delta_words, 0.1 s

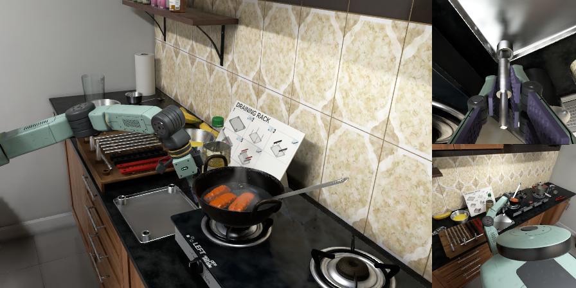R -21 605 1027, 37 93 0, 0 0 100, 15. Base. Camera 699, 1 39 92, 100 -4 0

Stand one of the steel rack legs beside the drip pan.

R down 7 away 1 tipaway 0 close 7 B500500500
